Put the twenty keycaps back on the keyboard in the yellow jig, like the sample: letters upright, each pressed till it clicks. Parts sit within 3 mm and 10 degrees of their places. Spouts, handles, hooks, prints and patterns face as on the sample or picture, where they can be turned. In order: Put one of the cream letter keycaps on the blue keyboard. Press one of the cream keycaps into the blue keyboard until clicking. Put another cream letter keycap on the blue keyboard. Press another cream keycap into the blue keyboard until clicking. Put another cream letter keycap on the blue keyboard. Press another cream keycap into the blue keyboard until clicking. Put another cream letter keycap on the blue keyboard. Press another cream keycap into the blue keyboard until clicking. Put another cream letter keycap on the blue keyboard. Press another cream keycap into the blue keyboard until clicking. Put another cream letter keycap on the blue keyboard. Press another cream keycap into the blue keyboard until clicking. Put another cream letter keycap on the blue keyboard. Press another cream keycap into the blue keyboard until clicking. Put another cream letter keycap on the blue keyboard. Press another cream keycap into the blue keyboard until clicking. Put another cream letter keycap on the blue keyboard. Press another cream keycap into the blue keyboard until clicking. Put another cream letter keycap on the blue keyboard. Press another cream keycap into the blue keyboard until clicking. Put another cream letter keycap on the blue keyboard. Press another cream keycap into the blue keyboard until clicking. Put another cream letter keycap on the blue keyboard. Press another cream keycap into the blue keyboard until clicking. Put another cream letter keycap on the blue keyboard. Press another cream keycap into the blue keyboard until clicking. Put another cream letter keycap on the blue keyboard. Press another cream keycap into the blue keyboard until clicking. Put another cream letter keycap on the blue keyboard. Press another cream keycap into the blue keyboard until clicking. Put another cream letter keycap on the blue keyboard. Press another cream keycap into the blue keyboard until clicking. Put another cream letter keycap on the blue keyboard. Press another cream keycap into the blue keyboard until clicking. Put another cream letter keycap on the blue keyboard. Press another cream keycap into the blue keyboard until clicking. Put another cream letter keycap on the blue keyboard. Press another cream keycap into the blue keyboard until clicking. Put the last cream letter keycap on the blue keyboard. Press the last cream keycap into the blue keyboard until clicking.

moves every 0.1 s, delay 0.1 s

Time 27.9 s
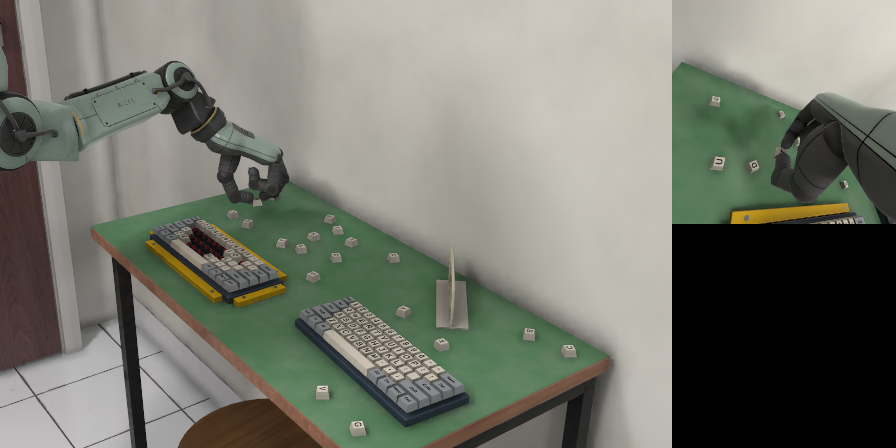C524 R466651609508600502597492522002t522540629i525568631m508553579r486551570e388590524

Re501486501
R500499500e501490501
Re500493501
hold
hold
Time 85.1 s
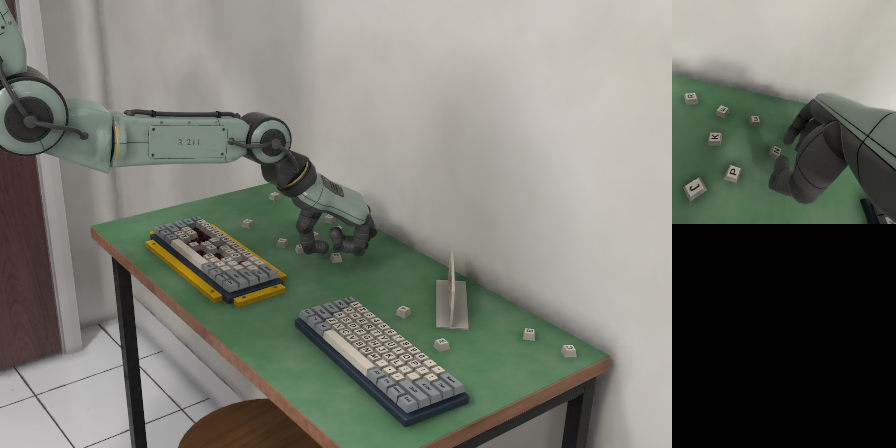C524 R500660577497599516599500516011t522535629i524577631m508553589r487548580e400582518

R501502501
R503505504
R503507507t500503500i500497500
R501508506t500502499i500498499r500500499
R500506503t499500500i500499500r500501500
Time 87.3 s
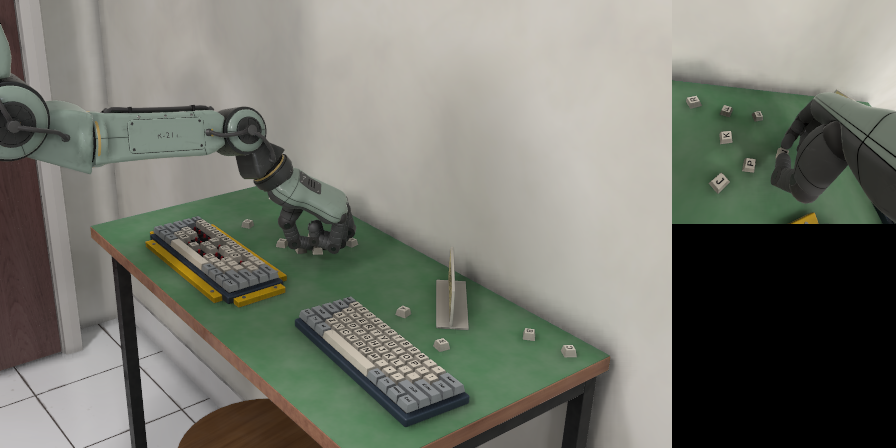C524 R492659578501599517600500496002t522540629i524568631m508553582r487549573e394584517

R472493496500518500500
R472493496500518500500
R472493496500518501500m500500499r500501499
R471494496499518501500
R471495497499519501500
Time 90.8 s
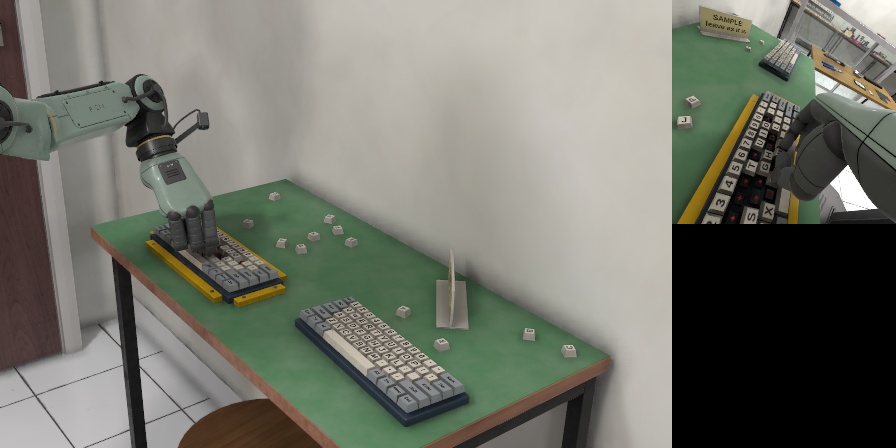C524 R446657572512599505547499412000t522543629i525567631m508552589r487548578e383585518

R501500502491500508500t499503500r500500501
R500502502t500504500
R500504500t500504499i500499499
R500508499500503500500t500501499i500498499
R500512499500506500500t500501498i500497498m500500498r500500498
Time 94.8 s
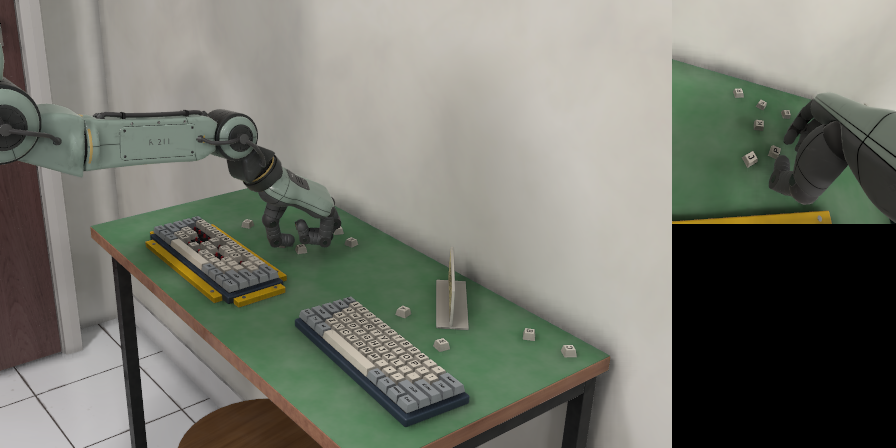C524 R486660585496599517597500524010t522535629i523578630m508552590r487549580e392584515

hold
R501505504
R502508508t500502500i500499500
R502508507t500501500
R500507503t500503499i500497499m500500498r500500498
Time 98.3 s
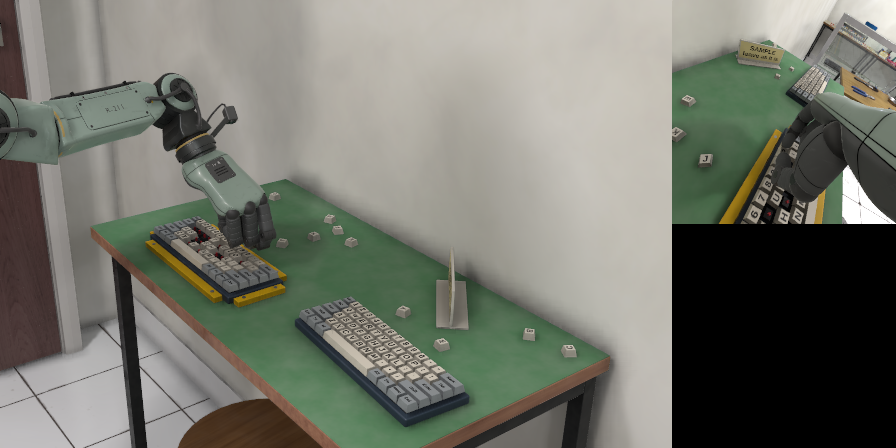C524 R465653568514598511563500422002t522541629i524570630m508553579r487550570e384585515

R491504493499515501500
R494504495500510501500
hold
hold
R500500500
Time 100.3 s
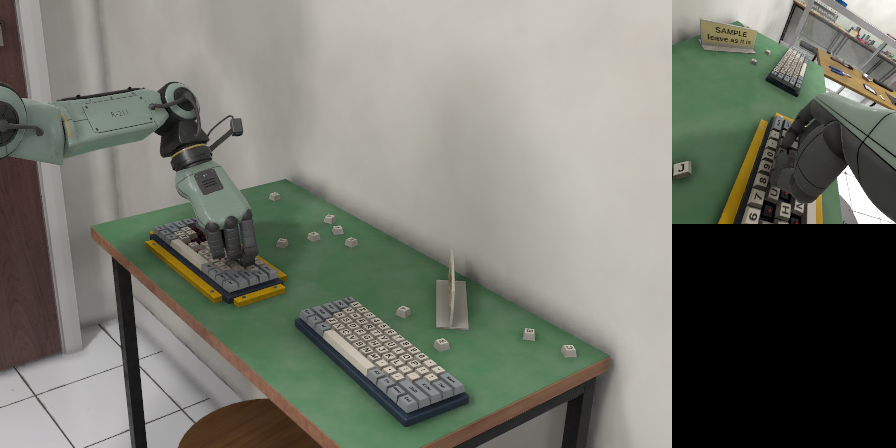C524 R462657566515599508547500412004t522539629i524571631m508554577r487551568e386585518

R501499501492501507500i501495500m500500510
R501500501491501508500t500504500i501495500
R501500502493500506500t500503500
R500502501497500503500t500503500i500497500
R499506500499502501500t500504500
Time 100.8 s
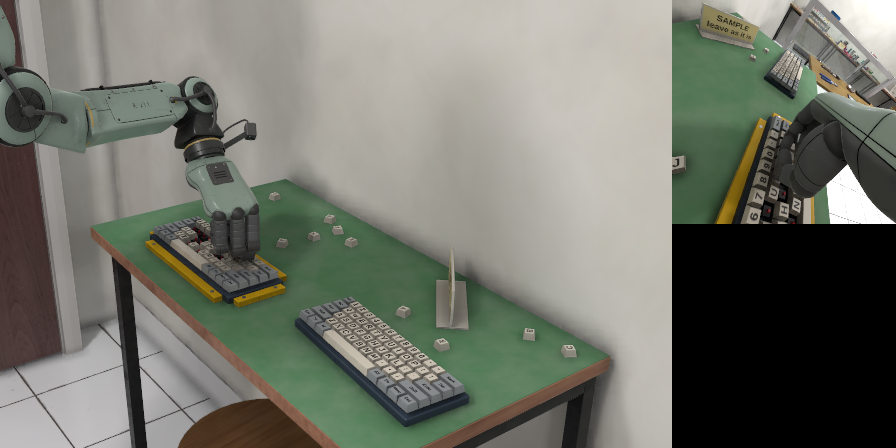C524 R462657566503600495547494412000t522546629i525564631m508553589r487548579e392582526

R500511499500505500500t500501499i500498499
R500515499500505500500t501502498i501496498m500500498r500500498
R499520499500503501500t501504498i501494498m500499496r500500496
R499522499t501505499
Rm500500496r500500497
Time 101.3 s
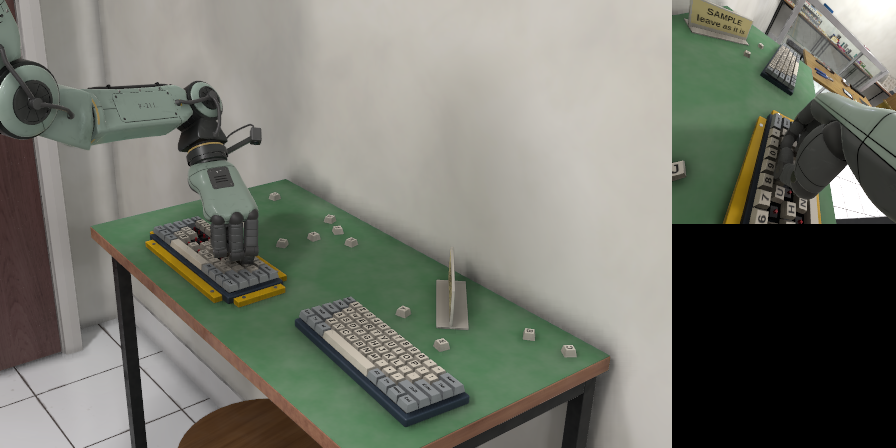C524 R462659566504600495541494409000t522548626i526563628m508552587r487549576e394581529

Rm500500496r500500497
Rm500500496r500500497
Rm500500496r500501497
R499513499t501503501i500496501m500500498
R499499499t501497502i499504502m500500503r500500503
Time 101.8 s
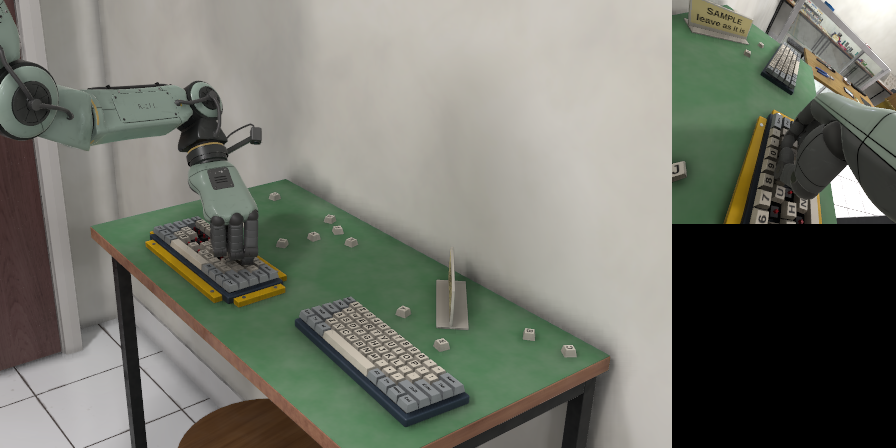C524 R462659566504600496541495409000t521548625i526562627m508552580r487549572e394581529

R500491501499498501500t501490504i498512503m500501505r500499507
R502488505500495499500t500487503i498515502m500500504r500499507
R504490510501491498500t500491501m500500503
R507495515502487498500m500500503r500500502
R510499518503484498500m500500504
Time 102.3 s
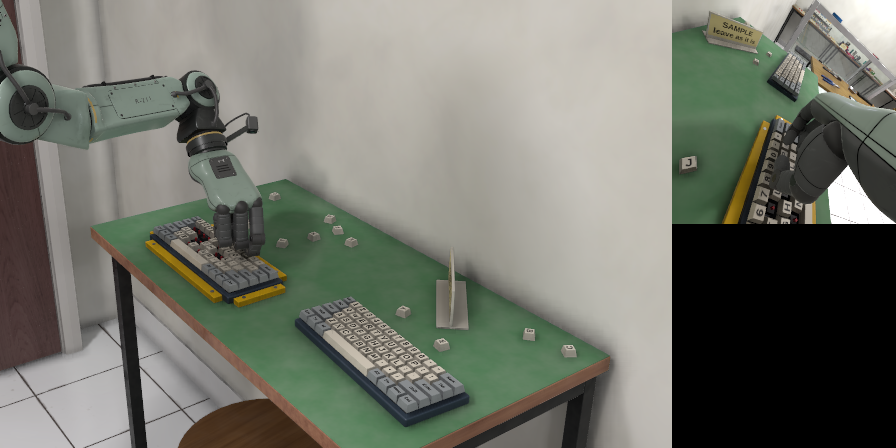C524 R463655569505600497550495414010t522536629i523577631m508552586r487548579e392582527

R511501520503483498500
R510502520504483498500
R509502518504484498500
R509503518505484498500
R510504519505484498500
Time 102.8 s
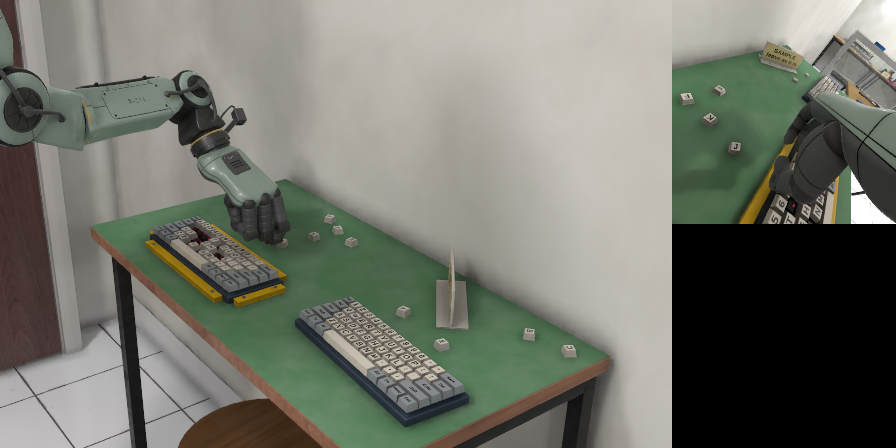C524 R469656580508600504574497433011t522535629i523578631m508552589r487548580e391583526

R511505518504484498500
R511507518504484499500
R509508516505485499500
R507508513504489499500
R504507507503493499500
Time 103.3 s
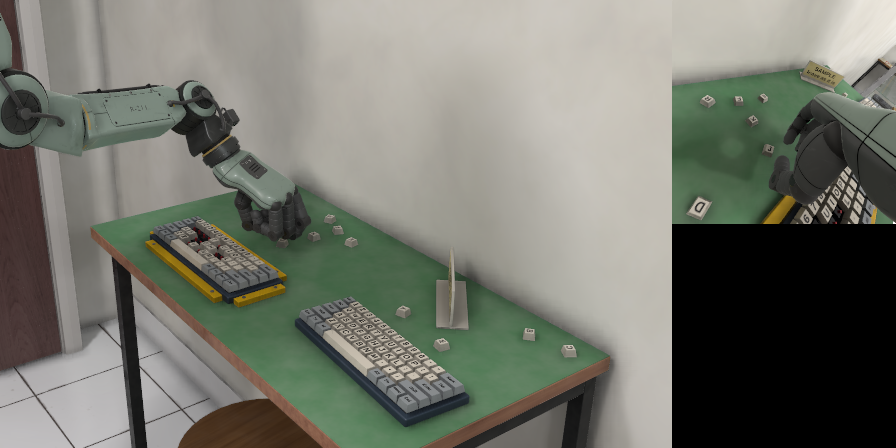C524 R474659590507599514590500457011t522535629i523578631m508552589r487548580e391583524

R502503503
hold
R500500500
hold
hold
R504504502
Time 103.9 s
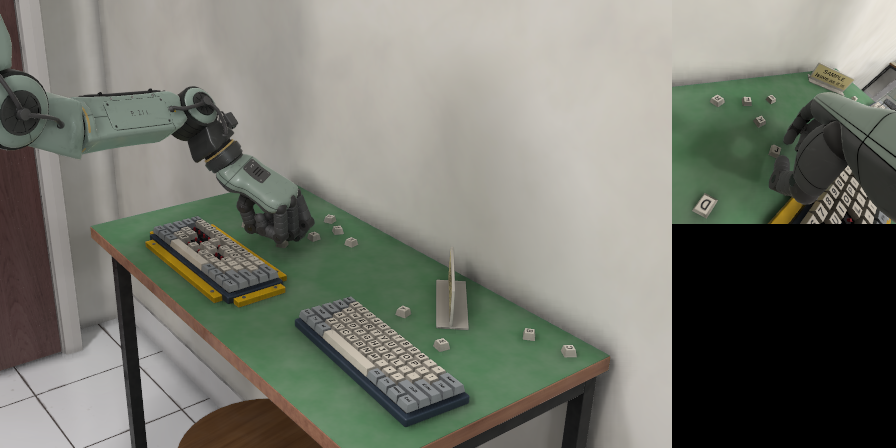C524 R475660591507599516592500461011t522535629i523578631m508552589r487548580e391583524

R507507504t500502500i500498500
R505508504t500501500i500499500
R502507503t500503499i500497499m500500498r500500497
Rt500502500i500498500m499500500r500501500
Rt500501499i500498499r500500499
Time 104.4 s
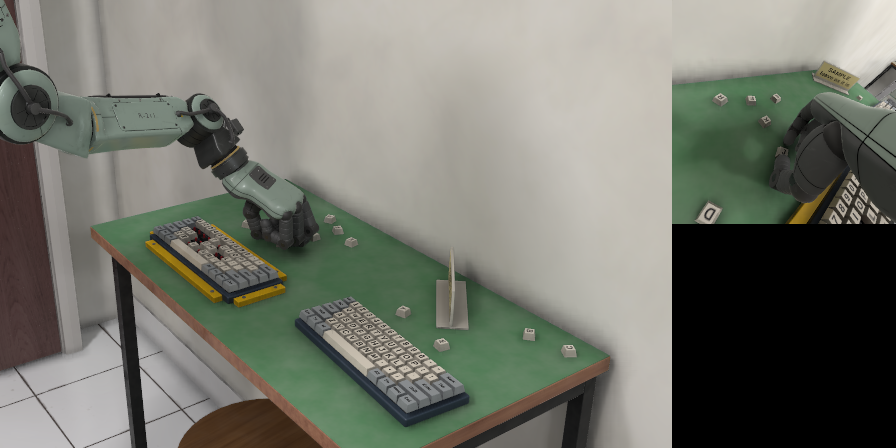C524 R477664593507599516592500461007t522537628i524576630m508552588r487548578e393582527

R500500500t500499500i500499500r500500502
Rt500502500i501496500
Rt500503501r500500501
Rt500504500i500495500
Rt500503500
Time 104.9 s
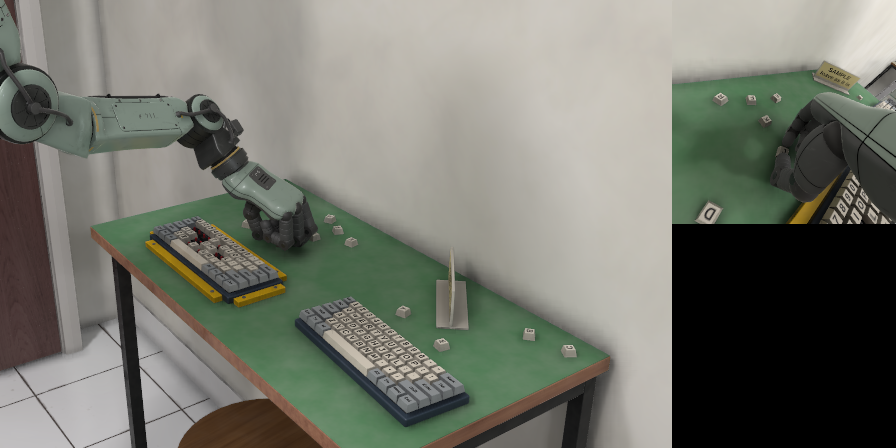C524 R477664593507599516592500461003t522540629i525572630m507552589r487548580e393582527

Rt500503500
Rt500500499r500500499
R500500500t500501498i500497498m501500497r500500496
Ri501497498m501500496
R498497499500498501500t501503499i501496498m500500496r500500496
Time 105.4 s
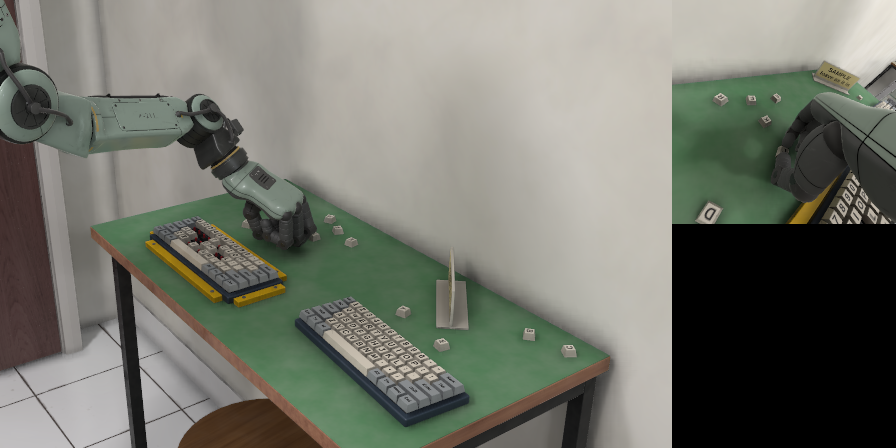C524 R477664593507599516592500461002t522540628i524570630m508552587r487549577e393582527

R496492496500495500500m500500496r500500497
R492489492500491500500t500504499m500500496r500500497
R487487489500487500500i500497499m500500496r500501497
R484487487500484500500r500501497
R484489486500483500500m500501498r500501498
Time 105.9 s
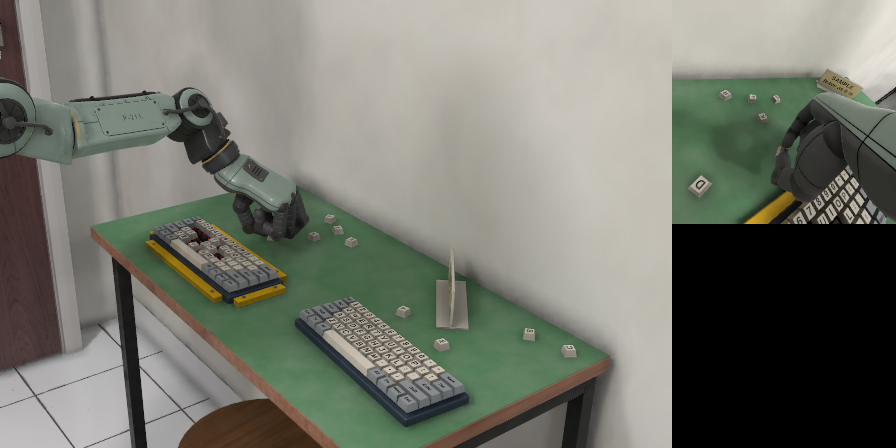C524 R473659589504599516597500477001t522540629i524570631m508552581r487549572e388584519

R484491486500483500500
R484492487500483500500
R484492487500483500500
R484493487501483500500
R484494487501483501500
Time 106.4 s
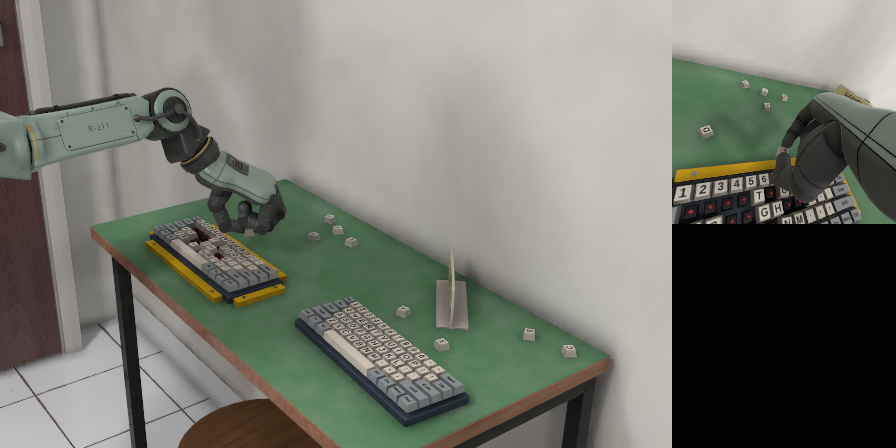C524 R464653582499599516600500509002t522541629i524570631m508553579r487550571e377586505

R484496487500483501500
R484498487500483500500
R484500487500483500500
R487503489500485500500
R491508492500490500500
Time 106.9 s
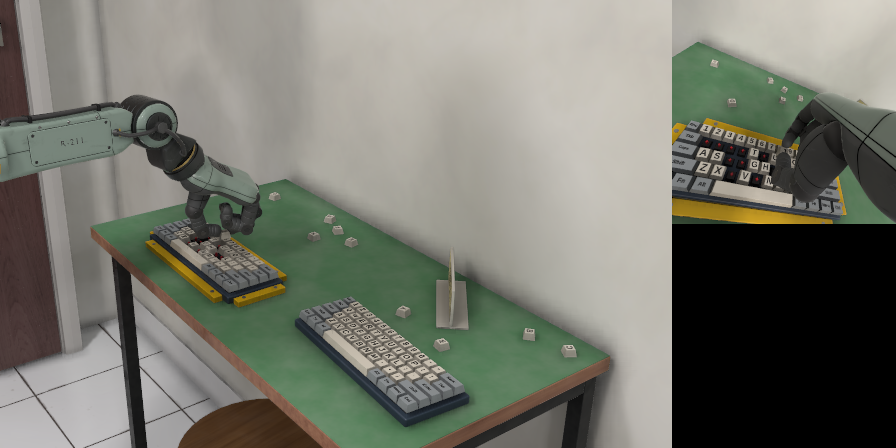C524 R454652575493599515592500540002t522541629i524570631m508553579r487550571e367586497

R495508496501495500500
hold
R500501499
hold
hold
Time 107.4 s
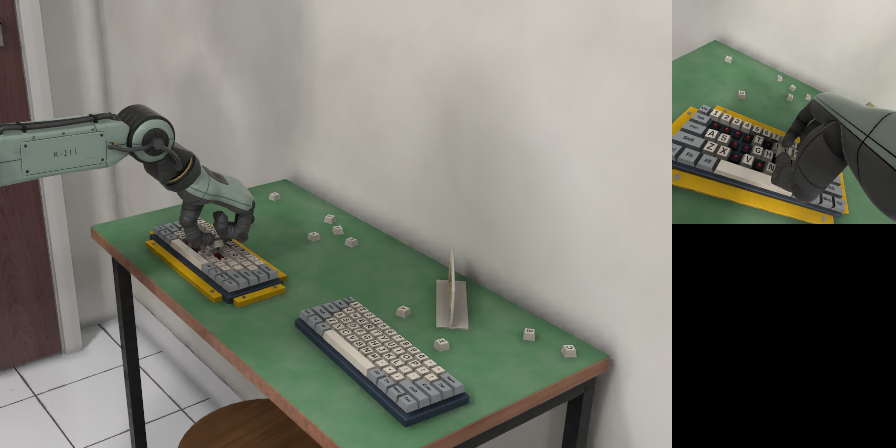C524 R453655573492599515589500546002t522541629i524570631m508553579r487550571e364585495

R500503500500499500500t501505498i501494497m500500499r500501499
R500507500t501506498m500501498r500501498
R500508500m500501497r500501498
R500506500i501494497r500501498
R499505500
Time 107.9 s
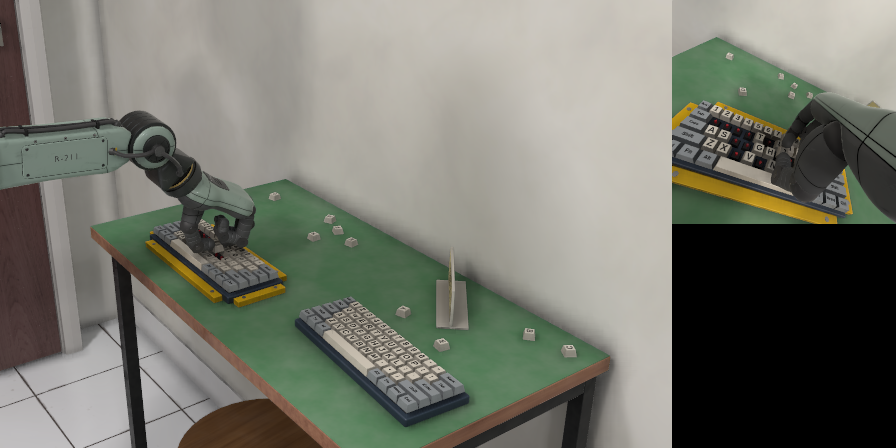C524 R453657573492599515588500547002t522541629i524570631m508554577r487551569e365585496

R500503500t501505498i501495498
R500502500t500502499i500498499
R500501500t500499500i500501500r500499501
R500498500499500500500
R500496500t500501500i500499500m500498513r500497512
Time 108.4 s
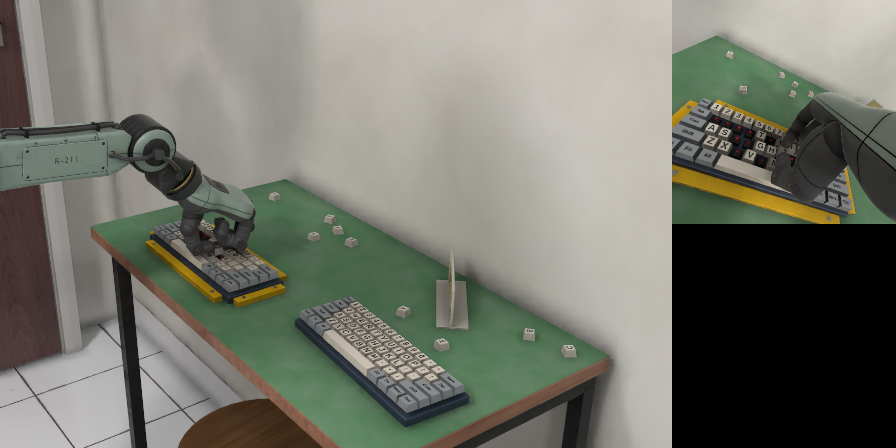C524 R453658573492599515588500547003t522540629i524570631m508554576r487551568e365585496

R499496500497500496500t500504499i500496499m500498512r500498510
R498499499493500493500t501506498i501494498m500500505r500500503
R499499500492500492500t500502500i500498500m500501503r500500502
R500499501493500492500t499503501i500497501
R500502501496500495500t499503501i500497501
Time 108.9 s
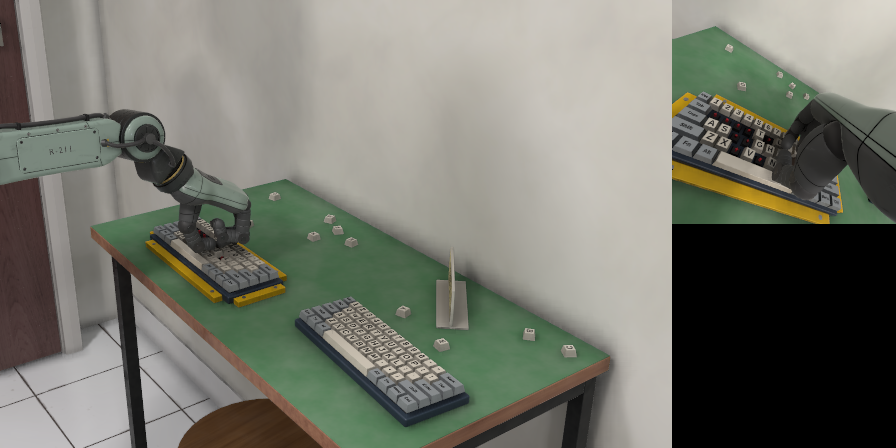C524 R453657573502600505588496547000t523544628i525566630m508552587r487549578e365585494

R500505501498501498500t500504500r500500501
R500508500499504499500t500504500i500498500
R499513500500506500500t500501499i500498499
R499518499t501503499i501497499m500500498r500500498
R499522499t502504498i501495498m500500496r500500496
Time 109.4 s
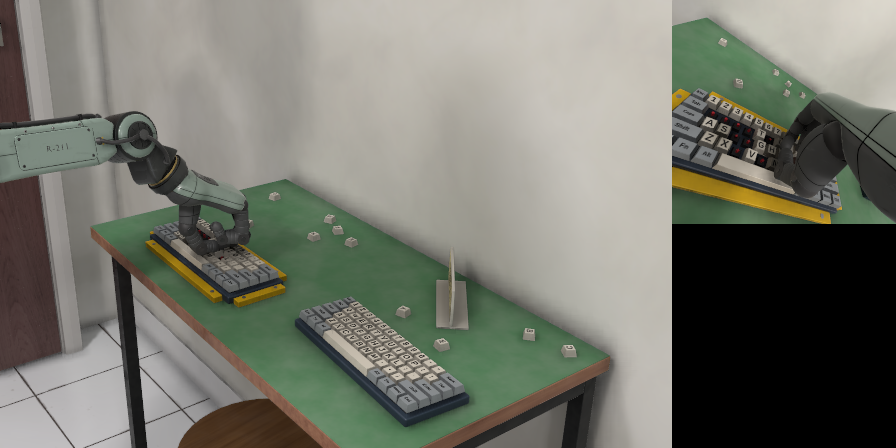C524 R453658573506600503590493542000t521548627i525562629m508553589r487548579e366585494

R499522498
Rt502505500m500500496r500500497
Rm500500496r500500497
Rm500500496r500500497
R498518498i500497501r500500497
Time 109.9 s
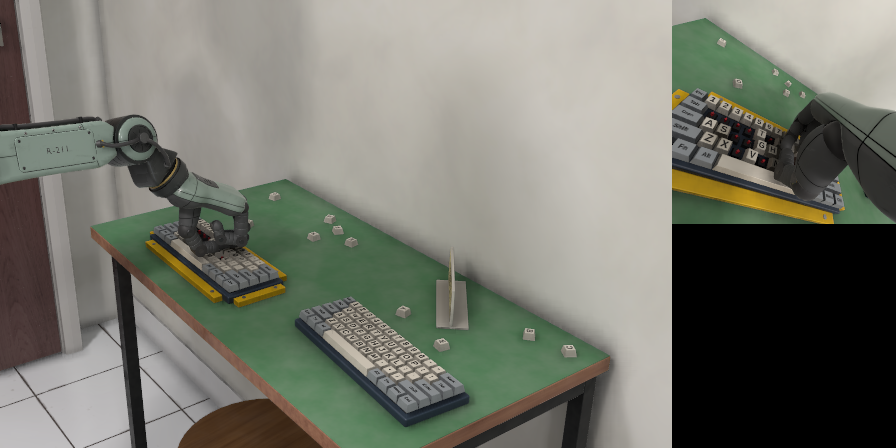C524 R453659573507600504590492542000t521547625i526561627m508553582r487549574e366585494

R498506498t501501502i499501502m500500501r500500501
R498494499t501494503i498510503m500498504r500500505
R500487504499498501500t501488504i498515503m500498505r500500507
R502484510501495501500t500489502m500499505r500500505
R505489521502490502500
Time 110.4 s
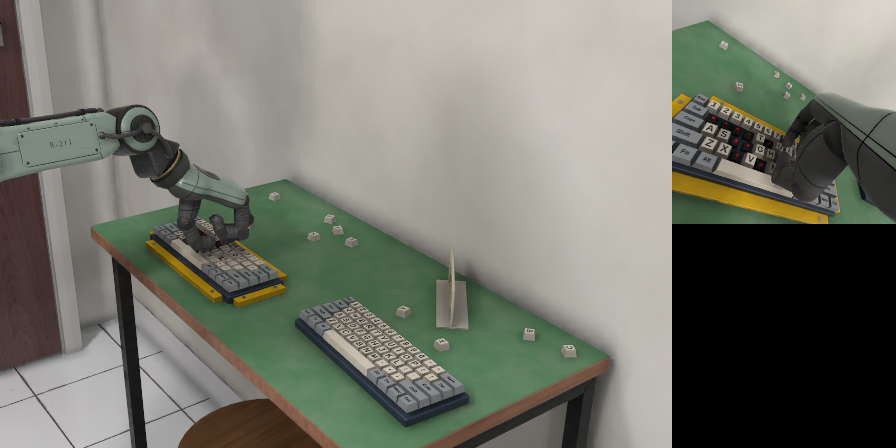C524 R453655575505600503590495544004t522539629i524574630m508551586r487548578e366586494

R509495531503485503500m499502503r500500501
R511499538503483504500
R511503539503482505500
R511505538503482505500
R510506537503482505500
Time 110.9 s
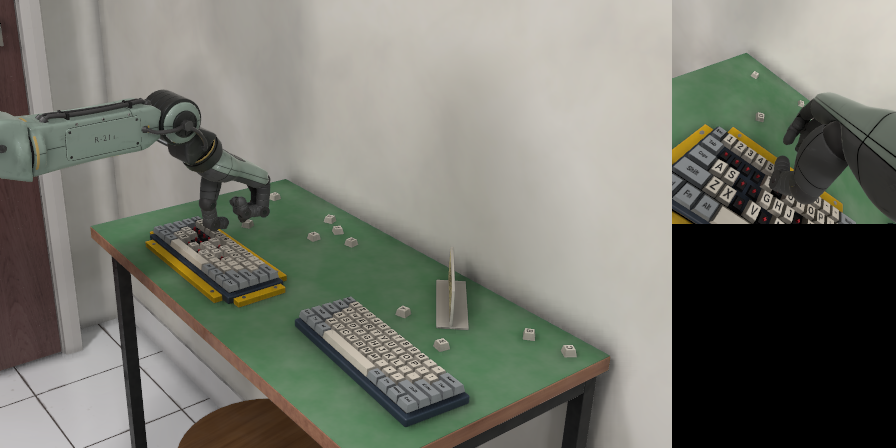C524 R458654593496600507573498568010t522535629i524577631m508553589r487548580e377586505

R510508538503482505500
R511510536502483505500
R509511528502487504500
R505509518502492502500
R501505508
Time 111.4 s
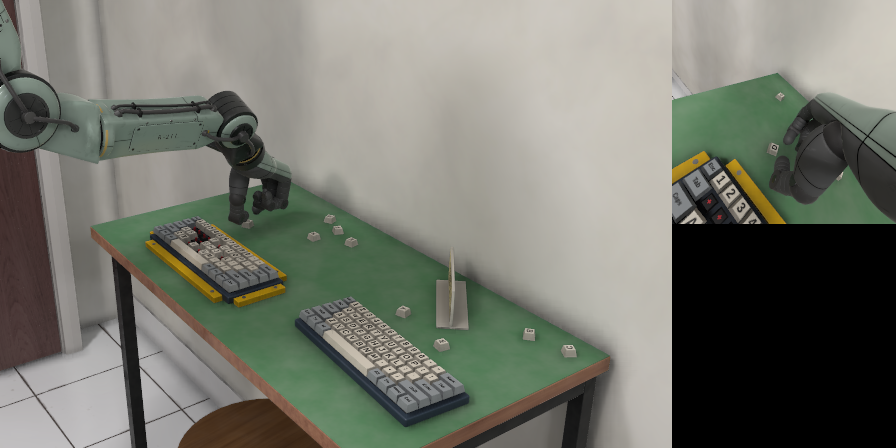C524 R463660611486599508551500586010t522535629i524577631m507553589r487548580e396583522

R500501502500499500500
hold
hold
hold
hold
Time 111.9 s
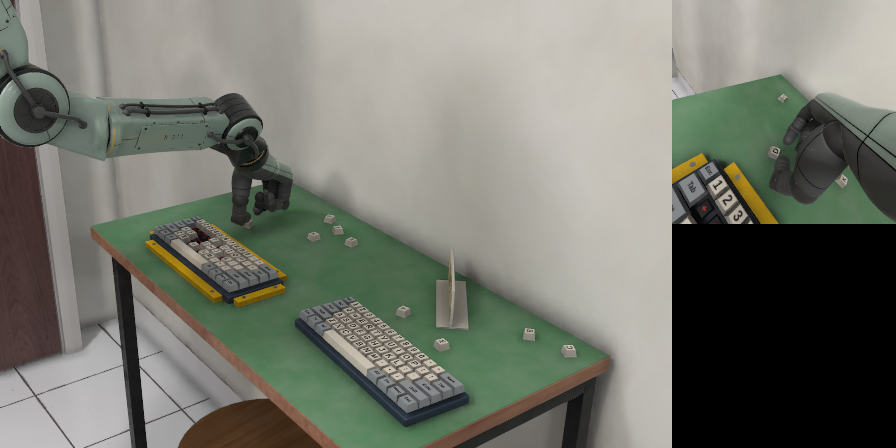C524 R463660612486599508549500587010t522535629i524577631m507553589r487548580e398581524

R497504503
R495508506t500502500i500498500
R496509506t500502499i500498499
R498507503t501504498i501496498m500500497r500500497
R499504501t500501500i500499500m500500501r500500501
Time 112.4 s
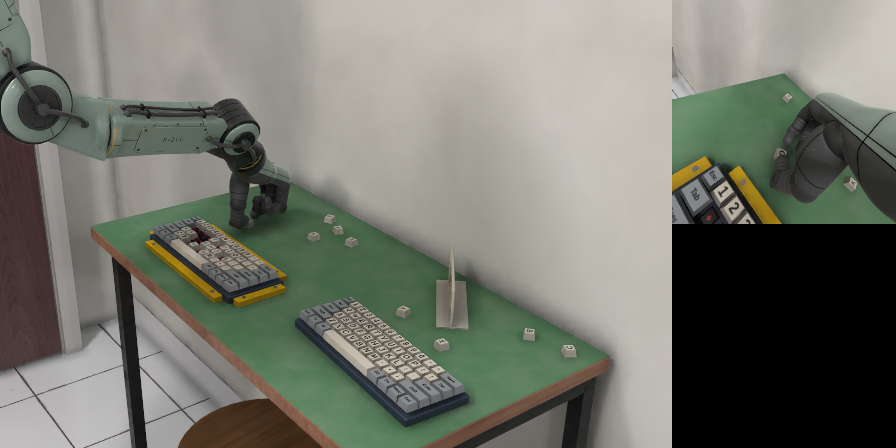C524 R461663614486599508549500587008t522537628i524576630m507553589r487548580e399581525

R500501500501500500500t501500500i500499500m501500500r499500500
Rt500501500i500498500m500500497r500501497
Rt500501500i500498500m500500501r500500501
Rt499503501i500496501r500500502
Rt500504501i500496501
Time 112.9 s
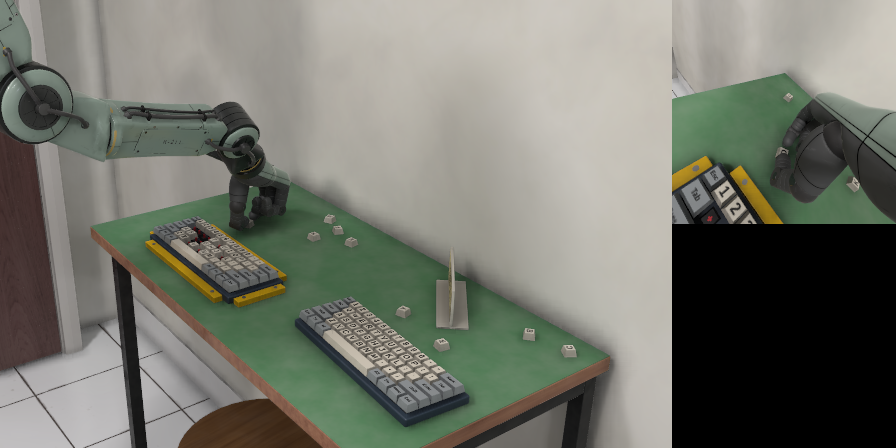C524 R461664614485599509549500587005t522539628i524573630m508552588r487549579e399581525

hold
Rt500500499i500499499
Rt501502498i501497498m500500498r500500498
R500499499i501496498m500500496r500500496
R499493498500503500500t500503499
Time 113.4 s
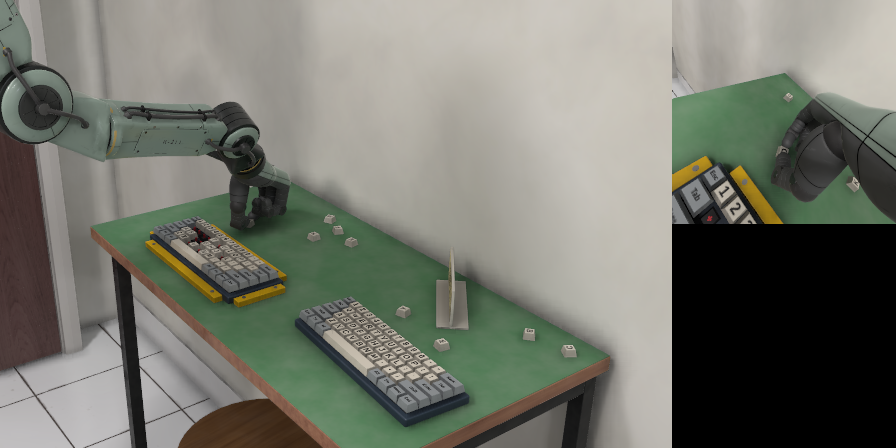C524 R461664614485599509549500587001t522541628i524570631m508552588r486549579e399581525

R498488497500507500500m500500496r500500496
R495487494500512500500m500500496r500500497
R493488493500517500500m500500496r500500497
R493491492500518500500m500500496r500501497
R494493492500518500500
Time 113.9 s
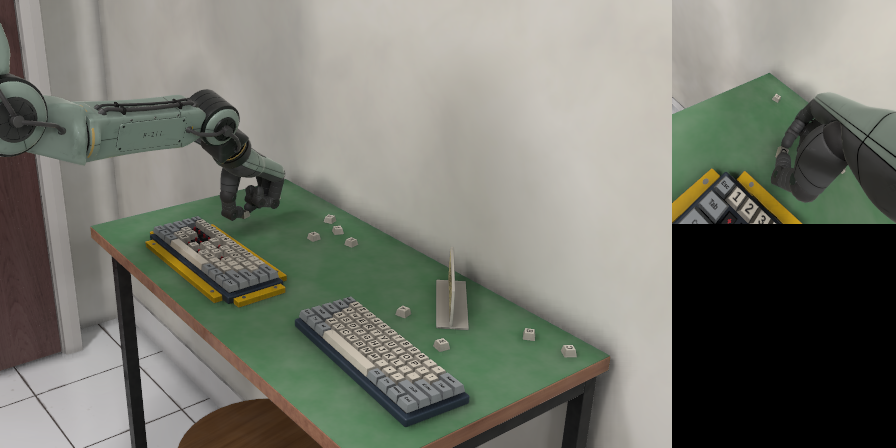C524 R459658611488599512566500575001t522541629i525570631m508553582r486549573e392584520

R494495491499519500500
R493496492499519500500m500501499r500501499
R493496492500518500500
R493496491500518500500
R494497492500519500500
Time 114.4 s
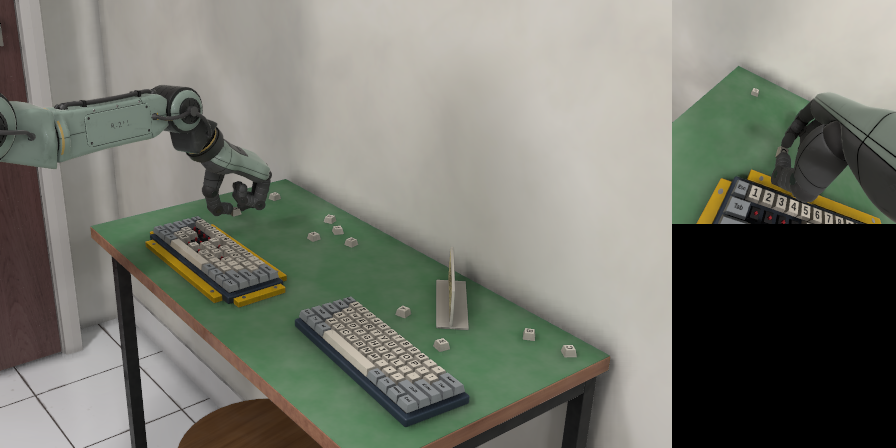C524 R456655607492599515588500548002t522541629i525570631m508553579r486551571e384585514

R494498492500519500500
R494497492500518500500
R493498492499518501500
R493499492499519501500
R493498493500519500500
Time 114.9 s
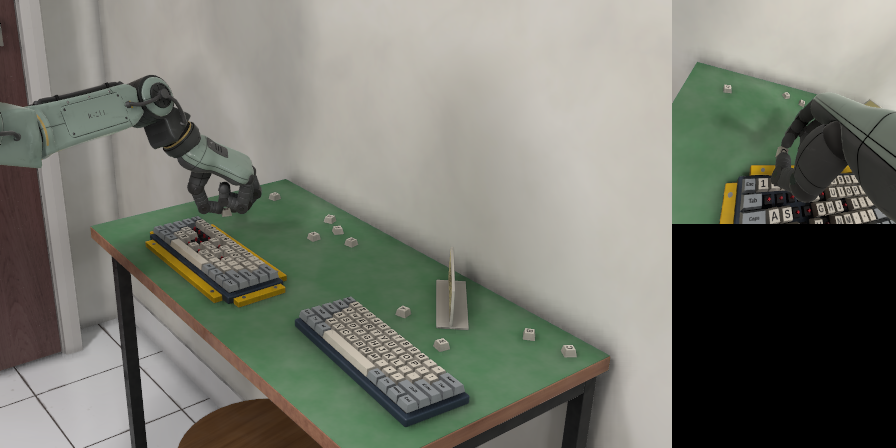C524 R453653602498599517599500514002t522541629i525570631m508553579r486551571e380586511

R493499492500518500500
R494499492499518500500
R494499492499519500500
R493499493500519500500
R493500493500518501500
